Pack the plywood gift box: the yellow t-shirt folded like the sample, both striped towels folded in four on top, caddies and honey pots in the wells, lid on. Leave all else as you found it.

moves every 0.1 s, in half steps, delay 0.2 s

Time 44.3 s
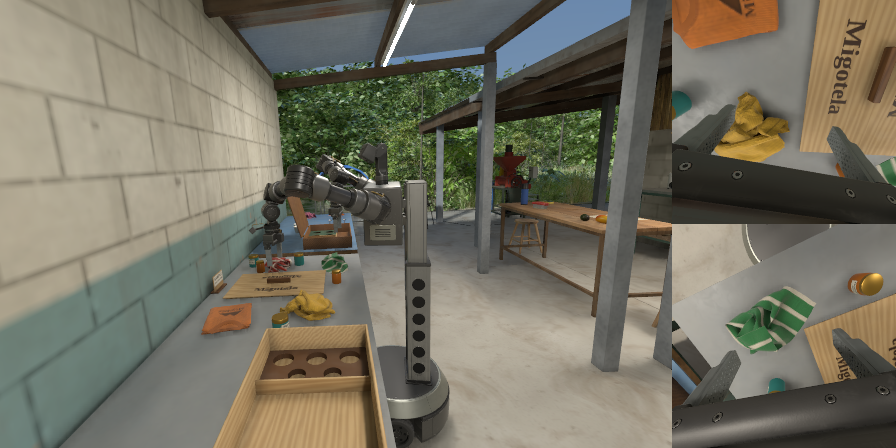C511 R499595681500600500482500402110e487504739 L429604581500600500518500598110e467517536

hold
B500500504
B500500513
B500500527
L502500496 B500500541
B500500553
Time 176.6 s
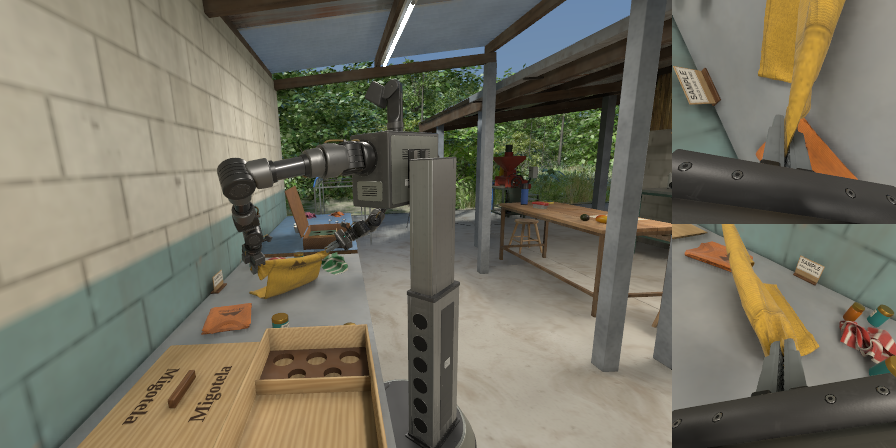C511 R484616645412542479459453578004e581552698 L409616572481586547561548437003e424512494

R549562446504512502500 L551562449505500507500
R551562447504512502500 L551562449505500507500e522544476
R551562447504512502500 L551562447505500507500
R551560449506512503500 L551560449506500505500
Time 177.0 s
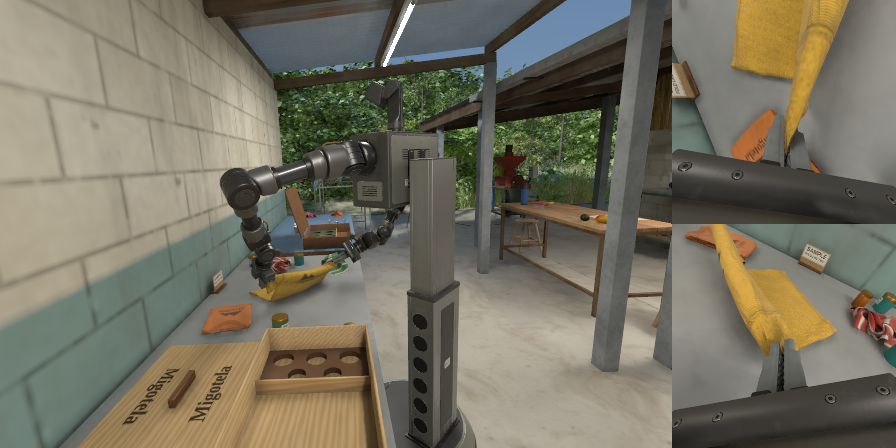C511 R493629634410542487465451580004e586566687 L419629562477584549559552439003e428520489

R545554454506512503500e510554435 L547552454506500505500
R538546459504510502500e493540445 L540544462506500505500
R525532472502508502500e486524460 L527534470
R518524482e493518471 L518524482504500502500
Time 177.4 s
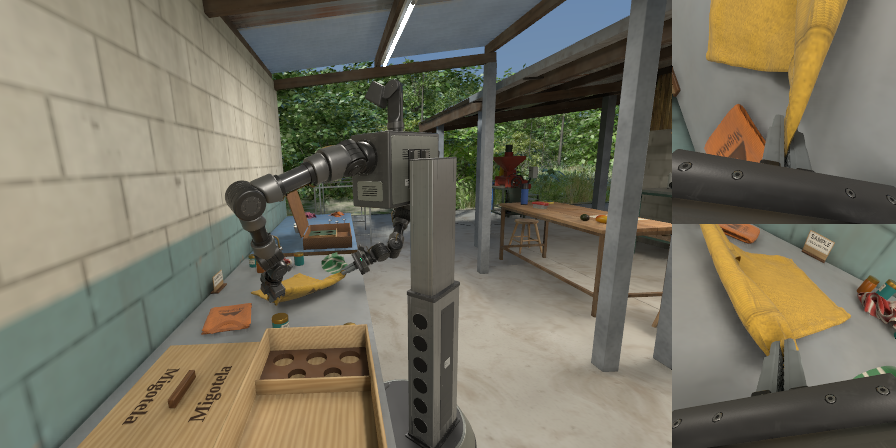C511 R502639625409541495472447580004e588577675 L428639553474582551558556441003e432528487

R509512491e496510484 L509512493
R504506496502502500500 L504504496
hold
hold
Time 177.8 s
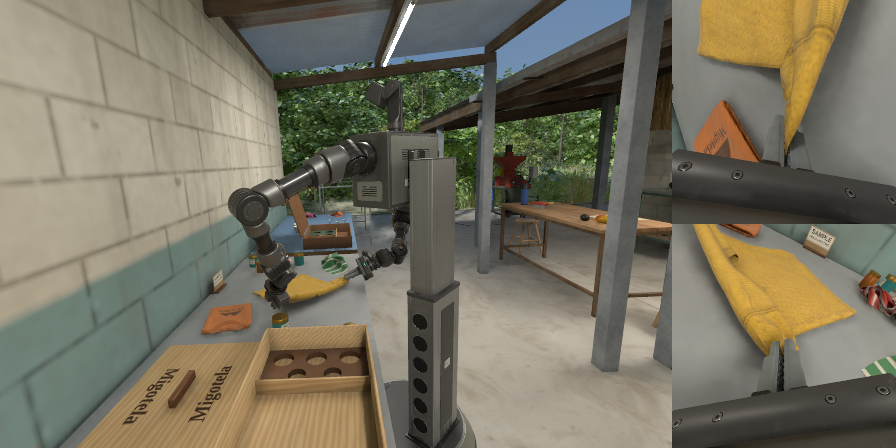C511 R505643623409540497474447581004e587579671 L430643551473581553557557441003e433531487

hold
hold
hold
R502498500
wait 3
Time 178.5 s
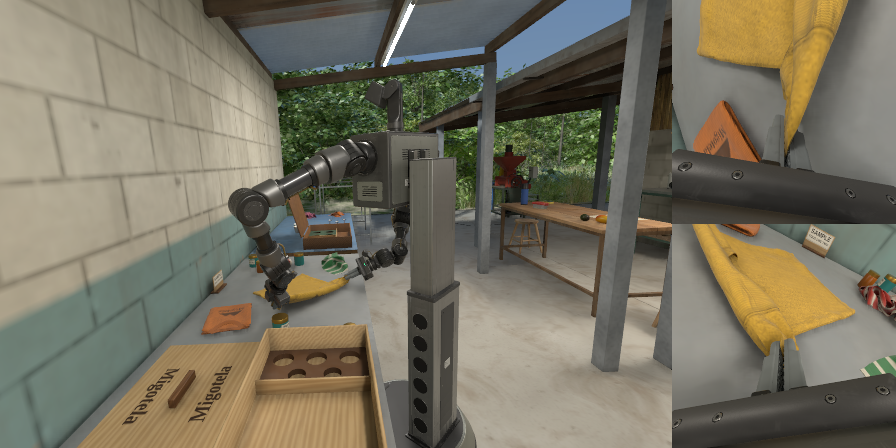C511 R505642623409540497474447580004e587579671 L430643551473581553557557441003e433531487

R502506500498500500500 L500506500
R504514500494502499500 L502512498
R506524499492504497500 L502522496
R506528499492504497500 L503528494
R506528497492504495500 L503528494
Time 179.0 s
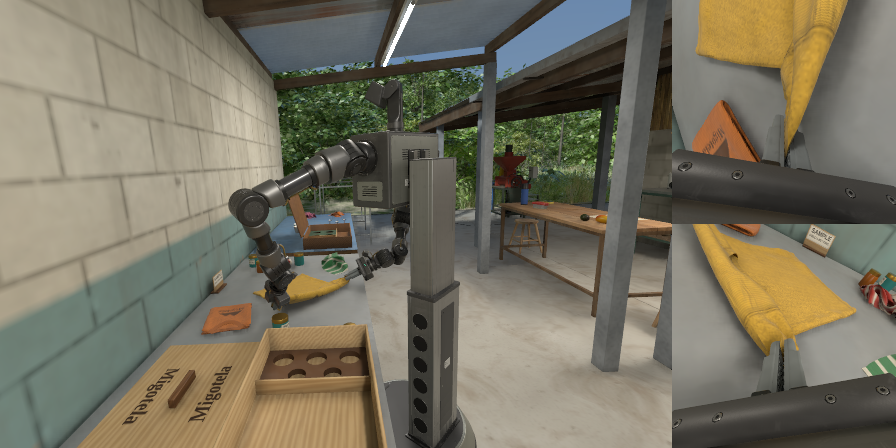C511 R505644623409541497474449582004e588580670 L431644550473581553557557441003e433533488

R506524499492504495500 L503524494500500502500
R506518499 L502516498
R506514499496502498500 L500512498
R506514499 L500506498
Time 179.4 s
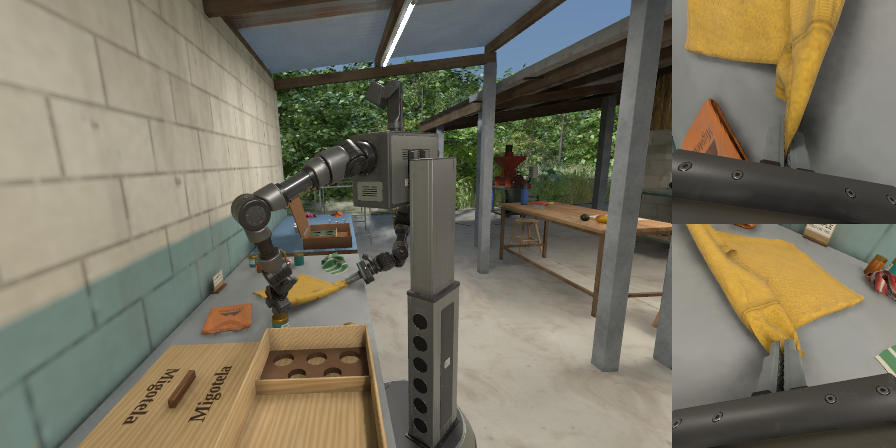C511 R506649622409542497476453585004e589581668 L431649549473581553557558441003e434537490

hold
hold
hold
hold
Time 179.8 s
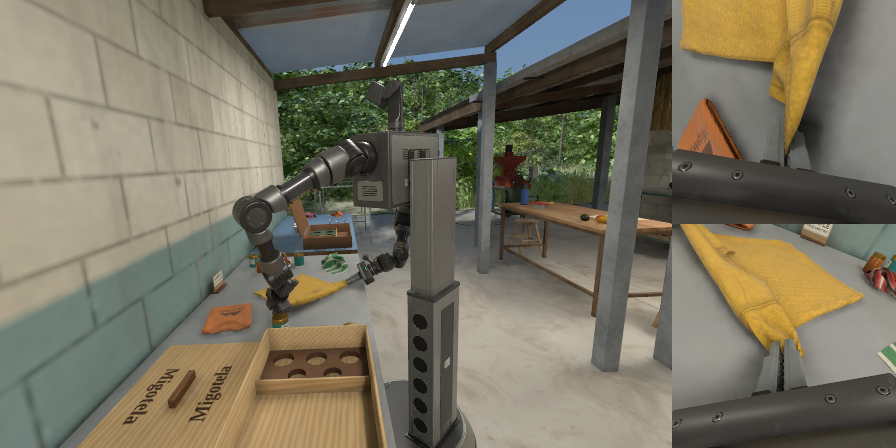C511 R506649622409541498477454586004e589582668 L431650549473581553557558441003e434538490

hold
L498500502
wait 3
R500500500500500500500
hold
hold
L500498500
R500500500500500500500
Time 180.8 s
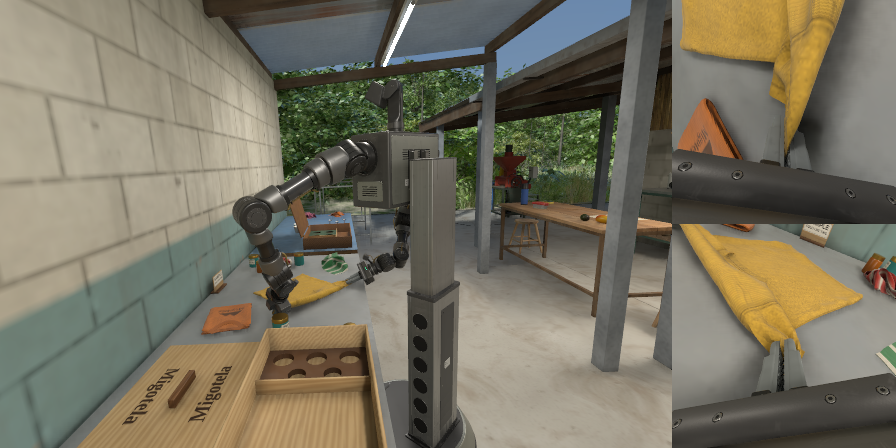C511 R506648622409541498477454586004e589582668 L431650549473581553557558441003e434538490

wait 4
R500500500
hold
hold
hold
R500500500500500500535 L500500500500500500536
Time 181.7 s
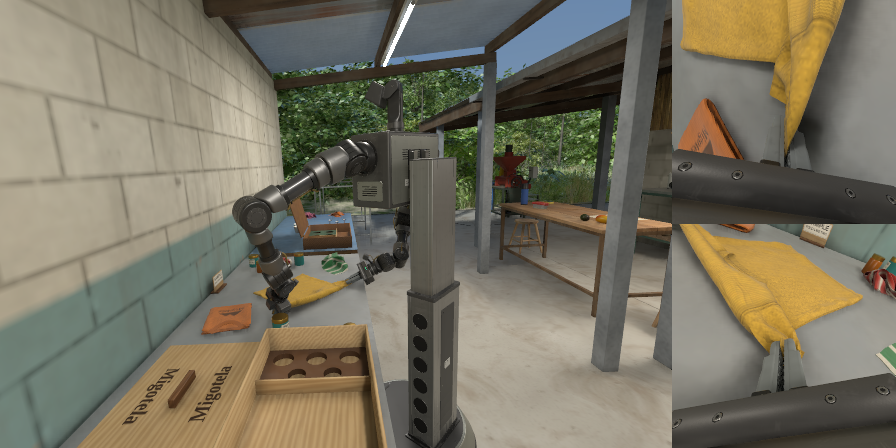C511 R506648622409541498477454586004e589582668 L431650549473581553557558441003e434537490

hold
hold
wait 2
L515516487496502496500
L515518485
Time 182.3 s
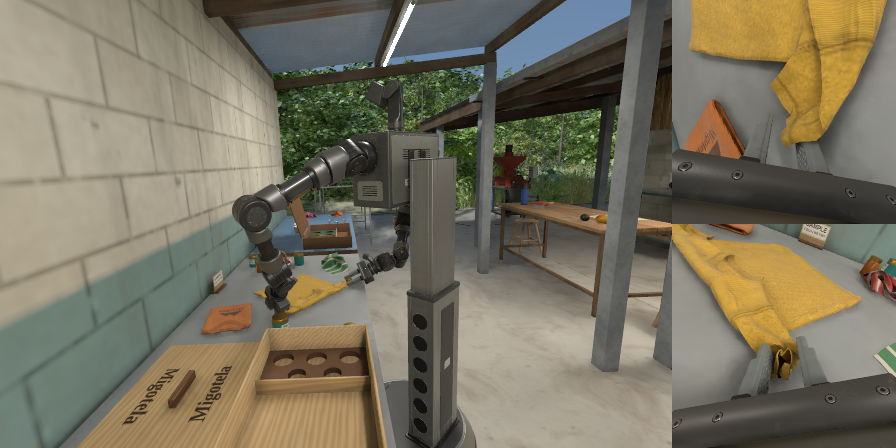C511 R505647623408539498478454586038e589582668 L429648551471579554556560442036e433537490

hold
hold
hold
L515518485
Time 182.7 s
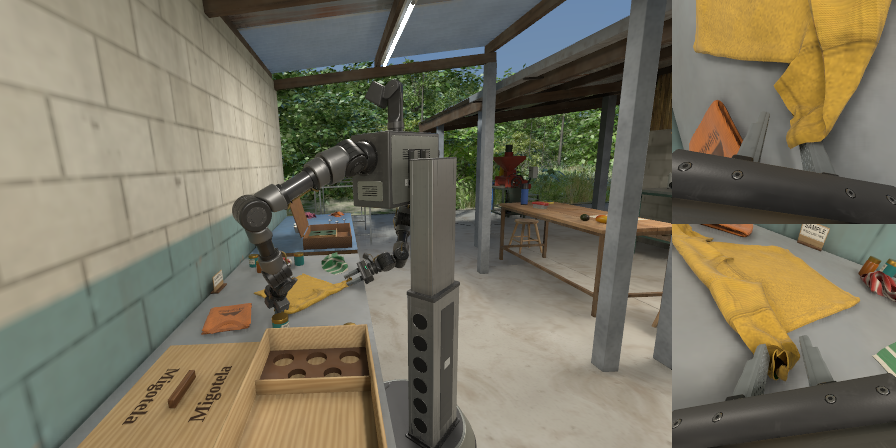C511 R505647623408539498479454586037e589582668 L429648551471579554556560443035e434537490

R506510497503498494500 L516516481
R522512500501498488500 L521504470493502493500
R540510504502498484500 L526490454491502491500e510476463
R553498511504498482500 L528472442491500489500
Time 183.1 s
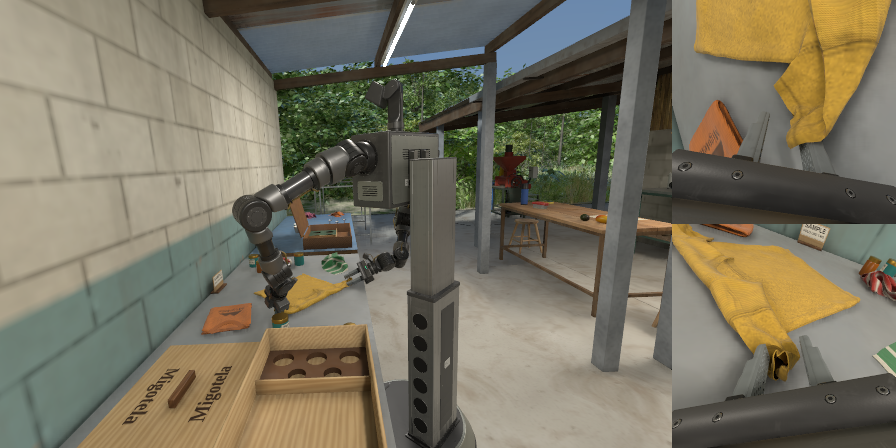C511 R506647623409540497478455586038e590581669 L430648550471579554556560442037e434536489

R553488515504496478500 L518454454491500491500
R530478519503498472500 L513456471487500491500
R506476517501500466500 L503466492483500490500
R491474513501502464500 L496476502483498488500
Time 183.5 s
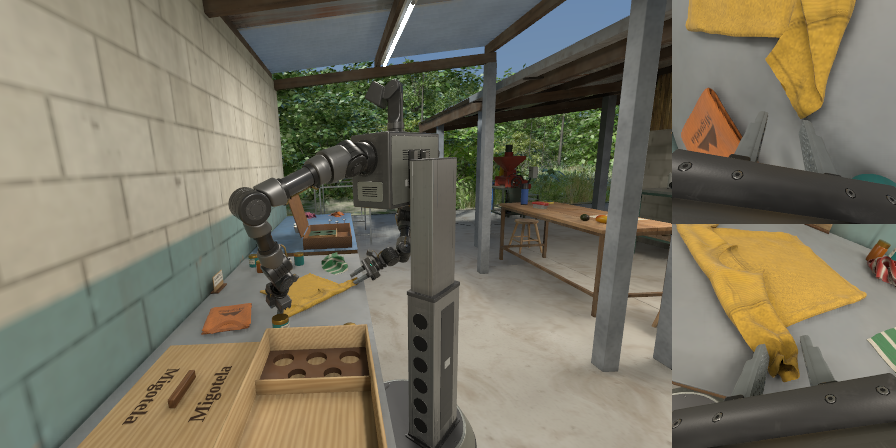C511 R515645625415552497470458586039e593577677 L434641540476584548559552438039e435527480

R485474509502500462500 L494478501483498488500
R485474507499500464500 L496478500483498488500
R487474509499500464500e442440545 L496476500481498490500
R491476509499500466500e436438538 L498476504483498490500
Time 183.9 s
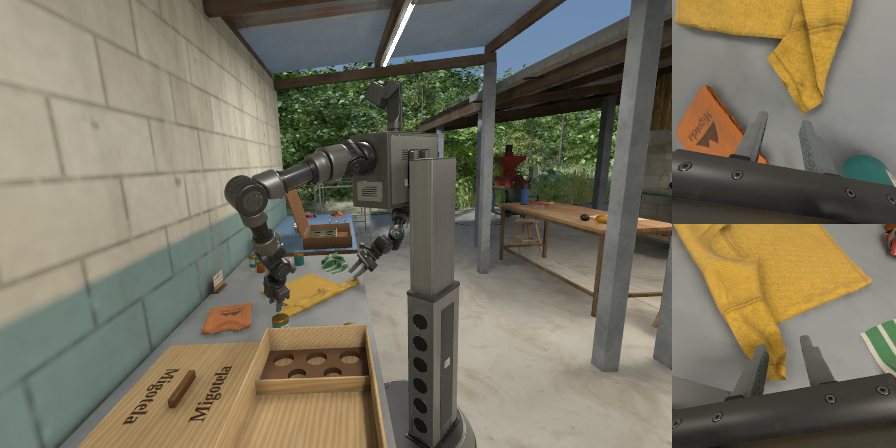C511 R513640627430571497462465586039e586568686 L433637541482591538563540434039e434521479

R491476511501500468500e433442528 L498478504485500493500
R491478509501500468500e428452513 L496480502485500493500
R491478509501502468500e420458500 L496482500485498491500
R491478509499502468500e411458488 L498480500485498491500
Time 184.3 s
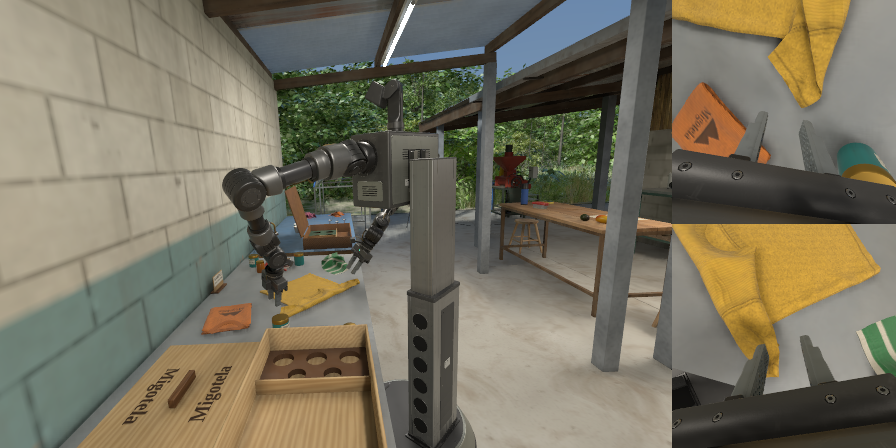C511 R511635629446584498455474586039e574557692 L433632541487595528565530430039e432517481

R491476511499502464500e406458479 L498478502483498490500
R491474513502502462500 L498476504483498490500
R493472513502504460500 L498474504481498490500
R491470511502504460500 L496474504481500490500
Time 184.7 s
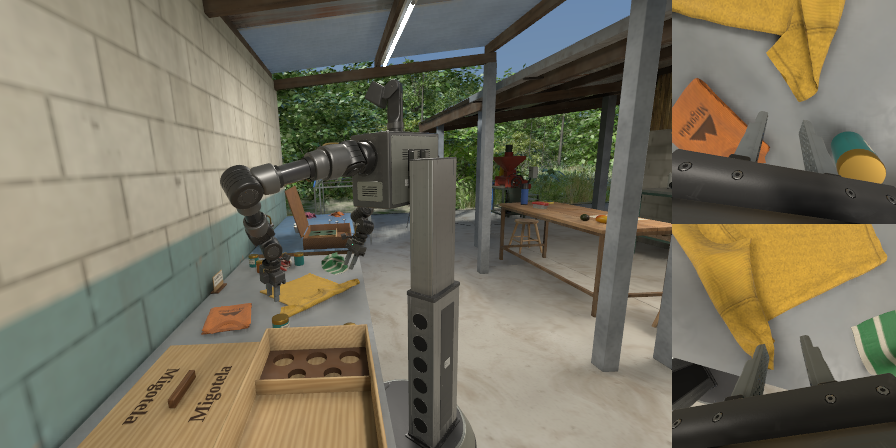C511 R509630631465594498451484586039e558549689 L432628541493598518568518429039e430516484

R493470509500502460500e418436472 L496474502481500490500
R493470507500502462500e424428475 L496476502483498490500
R495474508499502466500e432428475 L496476502485498493500
R495478506500502474500e446440477 L498480502487498493500
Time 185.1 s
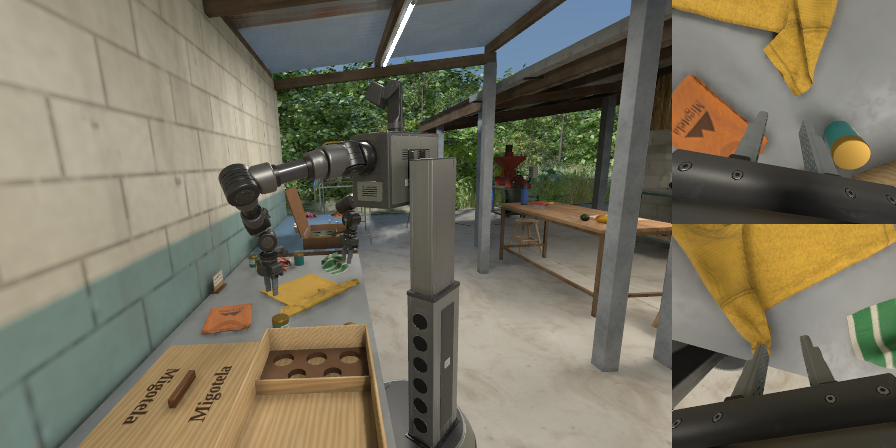C511 R507624633489599499450496586039e542537684 L431623542499600506569505428039e427515490

R496484504500502480500e461454482 L500486500490500495500
R498488502499500488500e473468485 L500492500492500497500
R498494502501500494500e487484491 L500496500
R502498500500500498500
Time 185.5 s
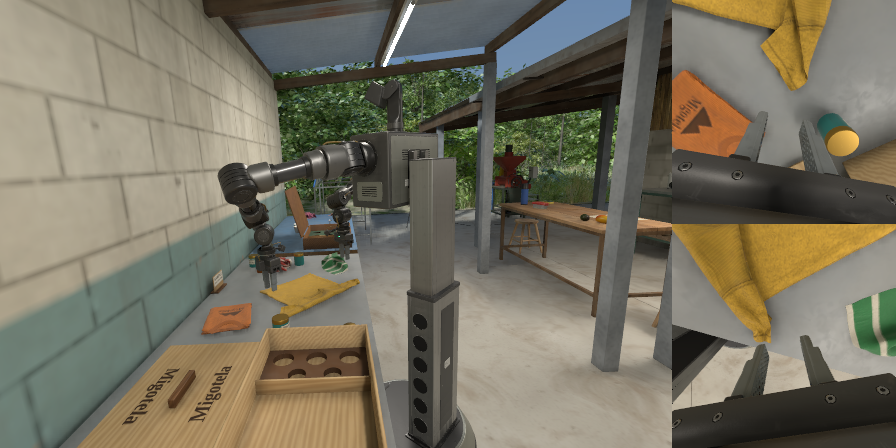C511 R506621634503600499451503587039e534528681 L431620542503600499570497428039e425514493

hold
hold
R500500500
hold
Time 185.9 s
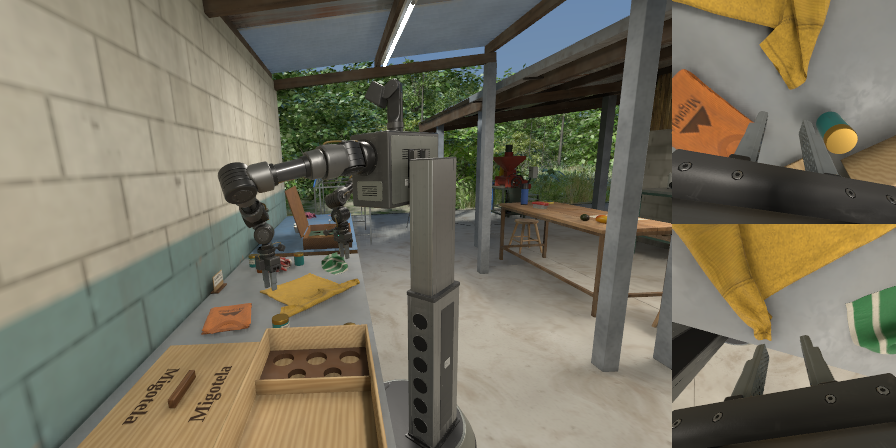C511 R506621634504600499451503587039e534527680 L431620542503600498570497428039e424514494

hold
L502500500
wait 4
L500500502 B500500501
R498500500 L500500504 B500500503
R496500498500498500500 L500500504 B500500506
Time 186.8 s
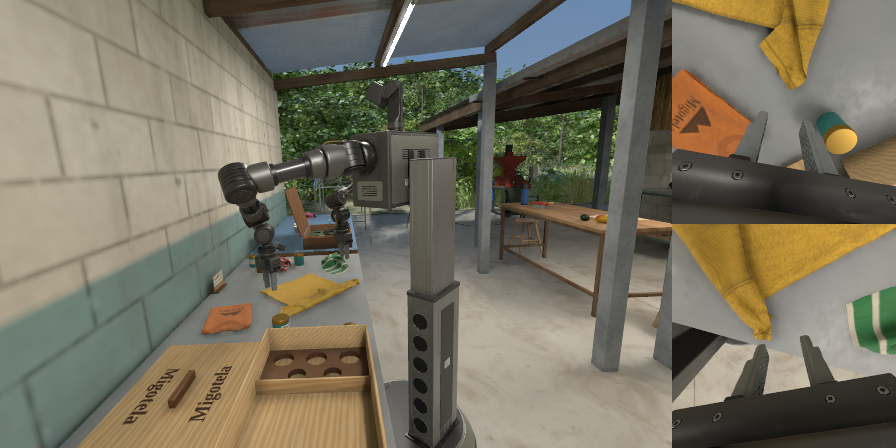C511 R506621634504600499451503587039e534527680 L431620542503600498570497428039e424514494

R496500496 L499500506 B500500508
R495500493500498500500 L499500508500502500500 B500500510
R497500494500498500500 L499500514500504500500 B500500512
R497500494 L498500518500504500500 B500500514
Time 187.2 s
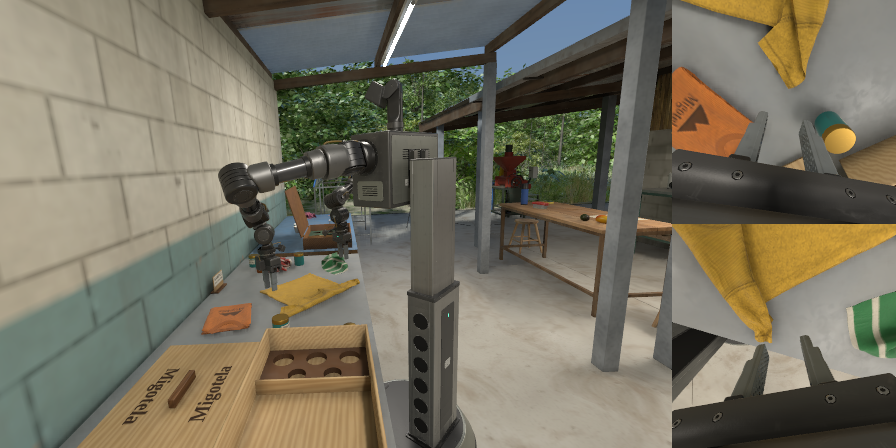C511 R504621632504600499449503586039e531527679 L431620541503600498571497429039e425514492

R496500496500498500500 L496500522500504500500 B500500515
R496500496500498500500 L496500526500506500500 B500500516
R496500496 L495500530500506500500 B500500518
R496498496500498500500 L495500532500506500500 B500500520
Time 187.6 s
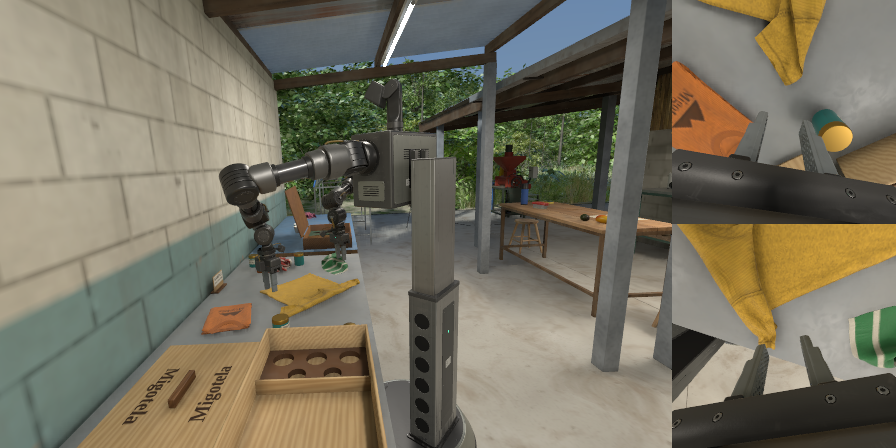C511 R500621629504600499444503583039e525527676 L432620538503600498572497430039e427515490

R496500498 L495500534500506500500 B500500521
R496500498500498500500 L494500538500508500500 B500500522
R498500498 L494500542500510500500 B500500523
L492498543500510500500 B500500523
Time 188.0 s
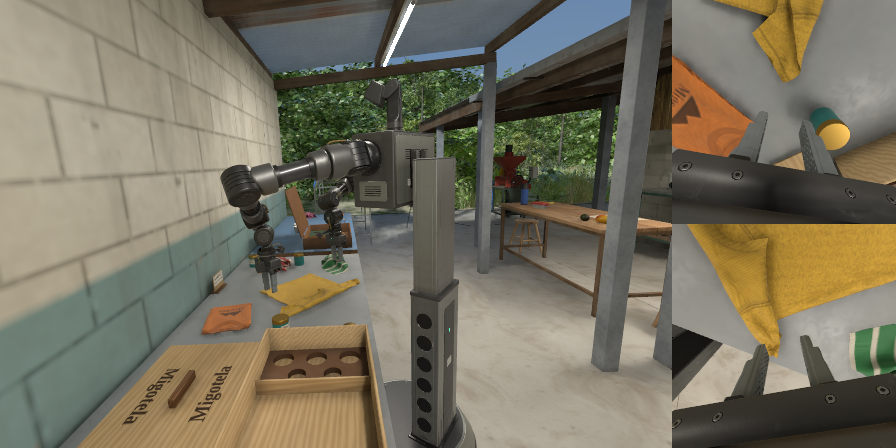C511 R496621624504600500438503579039e518527672 L432620537503600498573497431039e429516487

R500500498 L492498545500510500500 B500500524
R498500498500498500500 L492500545500510500500e481498548 B500500524
L491500547500510500500e481498548 B500500525
L491500549500510500500 B500500525
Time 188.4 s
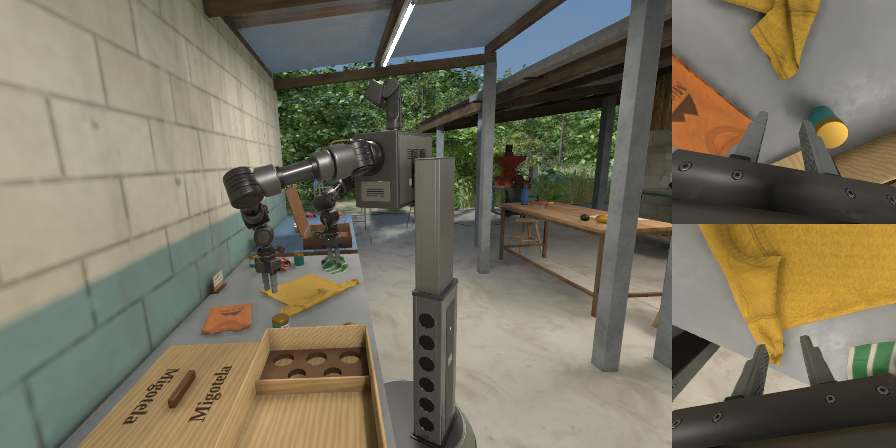C511 R492621618505600500433503574039e510527668 L432620535503600498573496432039e432517486

L491498549500510500500 B500500525
L491500549500510500500 B500500525
L491500549500510500500 B500500524
L491500549500510500500 B500500523
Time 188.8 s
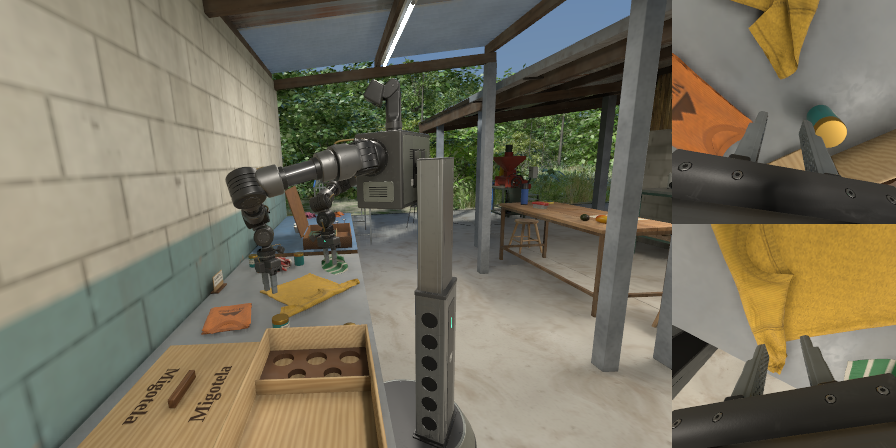C511 R488621612505600500427503568039e502527663 L432620535503600498573496432039e434518485

R502500500 L491498549500510500500 B500500522
R502500502500502500500 L491498549500510500500 B500500522
L492500545500510500500 B500500520
R502500504 L492500543500508500500 B500500519
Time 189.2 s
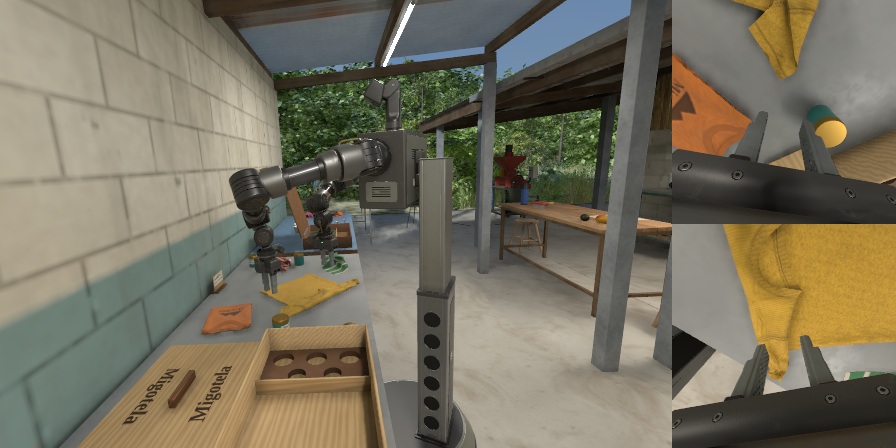C511 R485621606505600501423503563039e496527658 L432620535503600498573496432039e437519485

R504500504 L494500542500508500500 B500500518
R504500504 L494500540500508500500 B500500516
R502500504500502500500 L495500536500508500500 B500500514
R501500506 L493498533500506500500 B500500513
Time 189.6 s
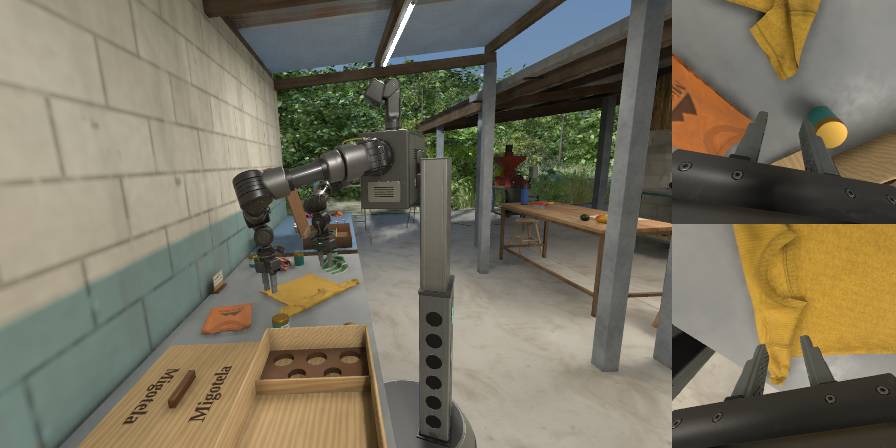C511 R483621602505600501420503559039e491527655 L432620536503600498573496432039e439520486

R503500506500502500500 L495498532500506502500 B500500511
R503498506500502500500 L495500528500506502500 B500500509
R503498506500502500500 L496500524 B500500506
R503500506500502500500 L496500520500504500500 B500500505
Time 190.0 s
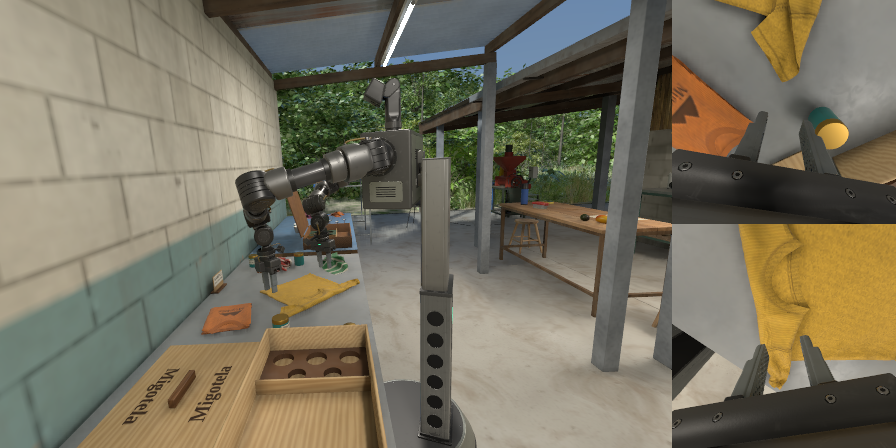C511 R482621600505600501418503558039e489527654 L432620537503600498573496431039e439520487

R503500506500502500500 L497500516
R503500506 L499500512500504500500
R501500506500502500500 L499498510
R502500504 L499498508
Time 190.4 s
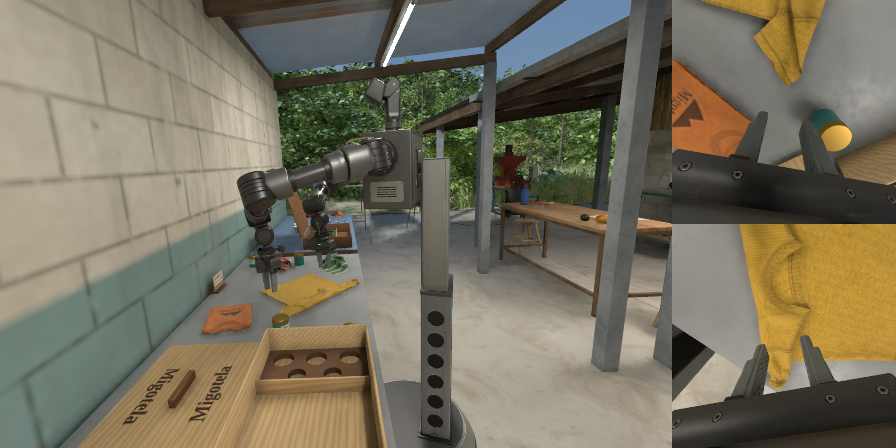C511 R482621600505600501418503558039e488527654 L431620539503600498571496430039e440520489

hold
hold
hold
R504504504500502500500 L509504515
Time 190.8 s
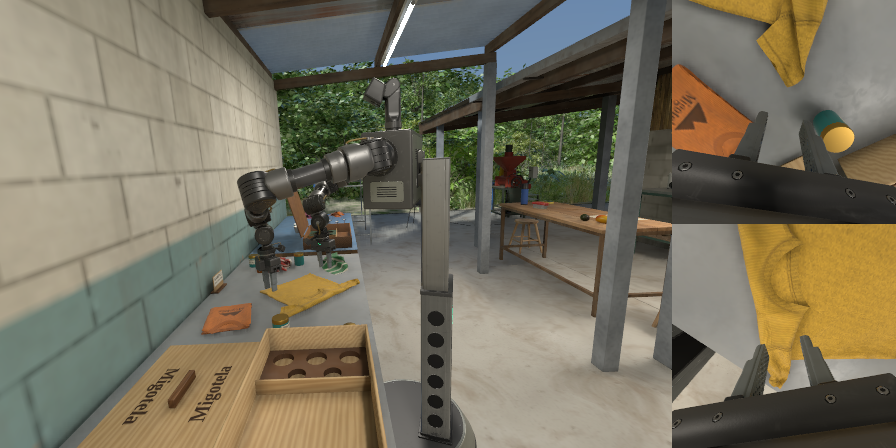C511 R482621601505600501419503558039e488527655 L431620540503600497571496429039e439520490

R505508509500506502500e501496508 L521510532
R508514517500512504500e505500515 L535516554502502502500
R510518523500514504500 L544520568502502502497
R514522525500516504500 L549524577502502502500
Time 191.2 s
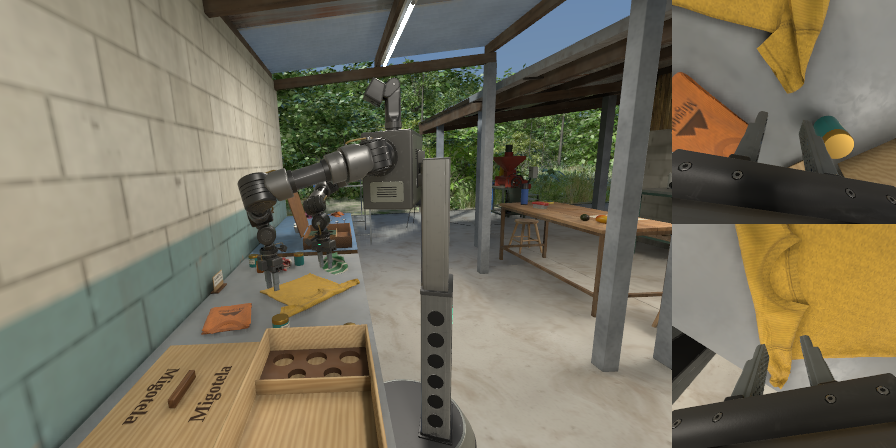C511 R483622602503600501421502561039e489527656 L434621545502600498570497429039e439522495

R514524523500516504497 L549526579502500502500
R512528521500514504500 L549530573502500502500
R508534517500512504500 L548536569504500502500
R503546510500508502500 L547548559
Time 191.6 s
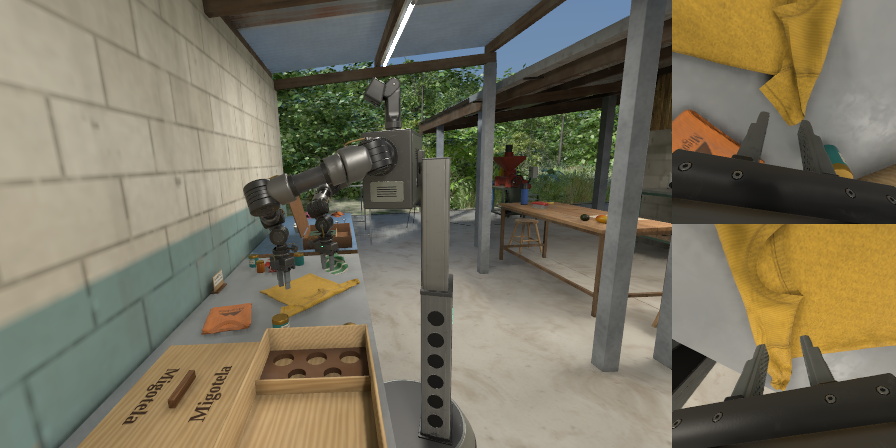C511 R485627607501600500428501569036e491531661 L444626560501600499570499429036e440529507

R500556504 L541558550
R496558500 L536558540
R494550497 L529550531
R496538498 L522538522
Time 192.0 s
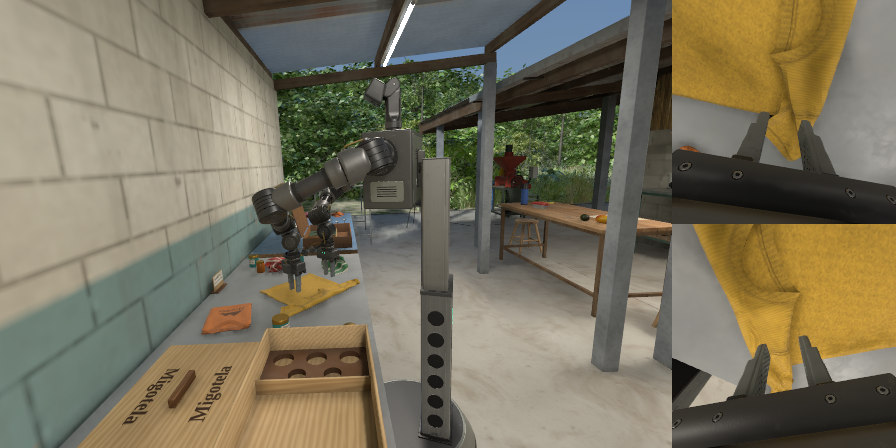C511 R486636608500600500430500572036e494538661 L452637570500600500570500429036e444538518

R498526500 L517526516e510514525
R500514500 L509514509e503504514
Le501502508
hold
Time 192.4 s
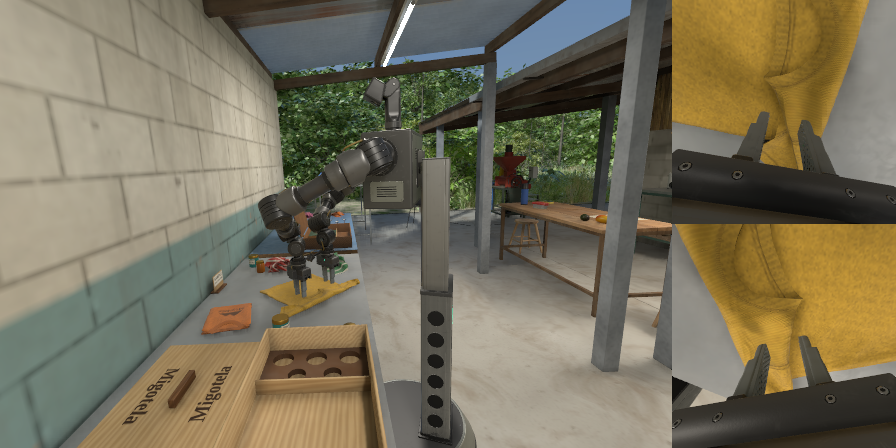C511 R485642608500600500430500572036e496541659 L455642574500600500570500429036e446541523

hold
hold
hold
R500506500 L500506500
R500514500 L500514500
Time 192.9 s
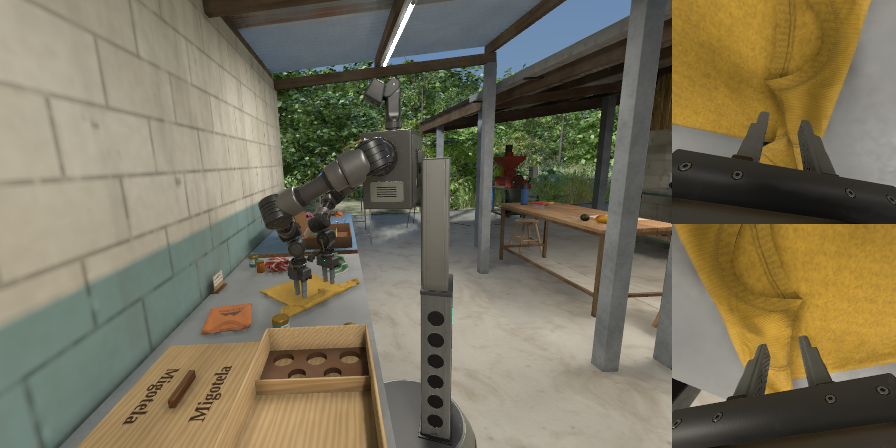C511 R485642608500600500430500572036e496541659 L455643574500600500570500429036e446541523

R500524500 L502524500500502500500
R500530498 L500528500
R500530498 L500528500
R502526500 L500526498
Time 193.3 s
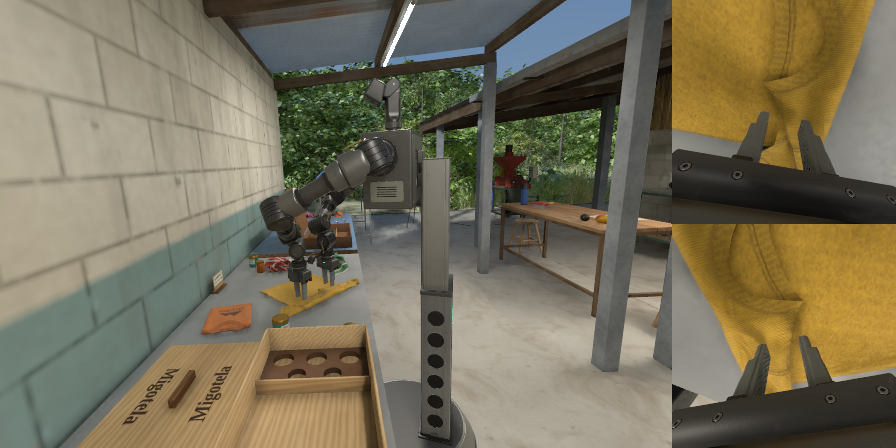C511 R485646608500600500430500572036e496544658 L456646574500600500569500428036e447544523

R500518500 L502520500
R500512500 L500512500
R500506500 L500506500
hold
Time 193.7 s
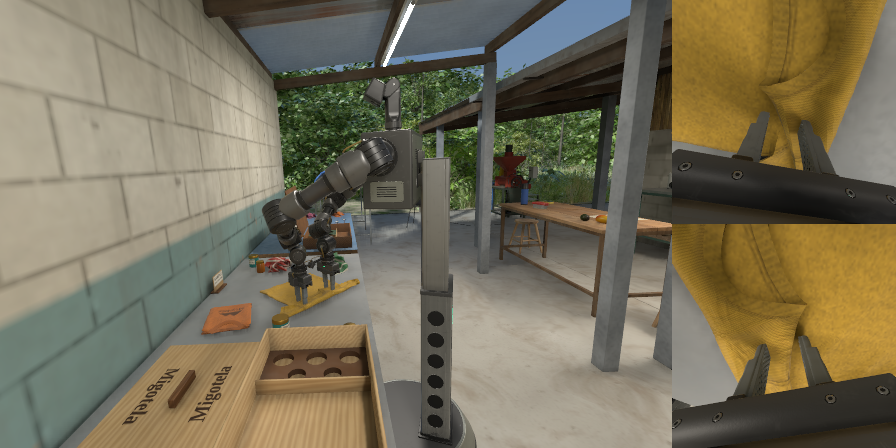C511 R485651608500600500430500572036e497546657 L456650574500600500569500428036e449546524

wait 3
R500500500500500500493 L500500500500500502493
hold
L500500500500500500500
R500500500500500500504
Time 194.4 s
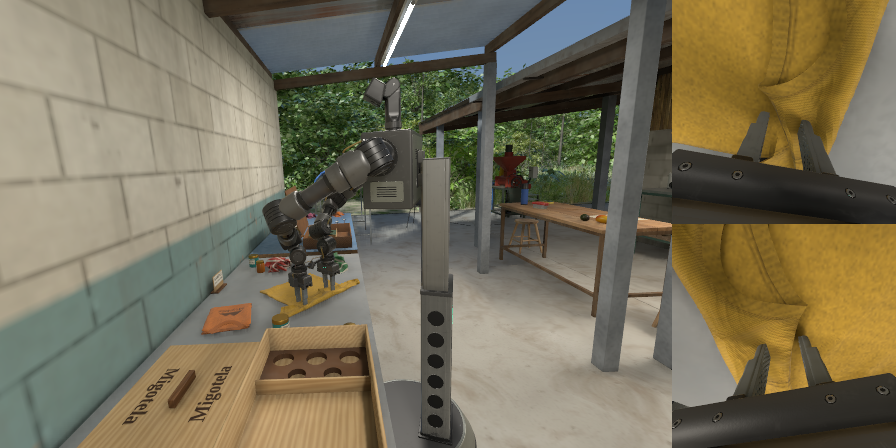C511 R485651608500600500430500572036e498546657 L455651574500600500569500428035e449546524

L500500500
hold
R500500500500500500492 L500500500500500500493
hold
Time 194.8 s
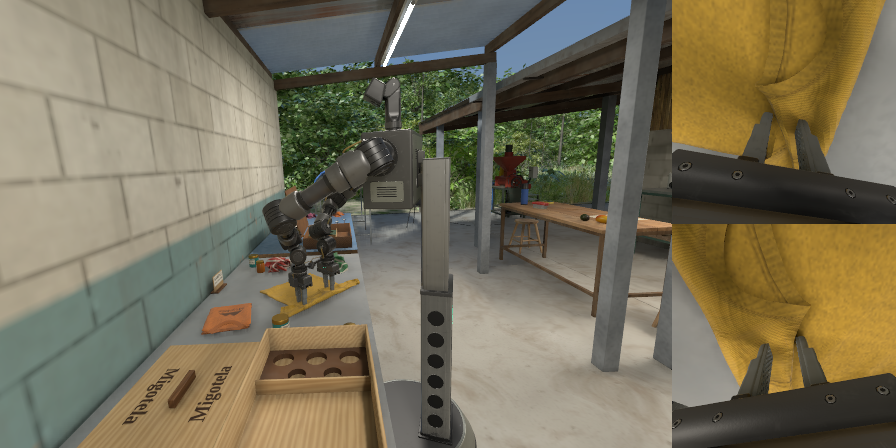C511 R485651608500600500430500572030e498546657 L455651574500600500569500428029e449546524

hold
hold
hold
hold
